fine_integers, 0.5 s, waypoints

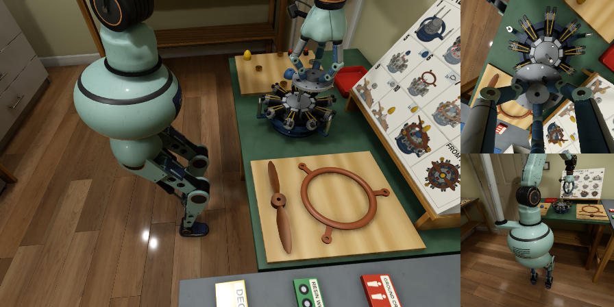R 427 -223 1000, 0 0 -100, 100 5 0, 33, tips 0 -25 146, 22 12 146, -20 13 145. Base. Camera 194 -765 1342, 3 67 -74, 100 -8 -4
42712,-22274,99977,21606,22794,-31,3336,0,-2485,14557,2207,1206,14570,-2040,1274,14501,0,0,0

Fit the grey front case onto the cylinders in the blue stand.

42371,-16825,98777,22238,22193,57,1957,0,-519,13661,-324,-194,13092,161,-125,13301,-5,36,1
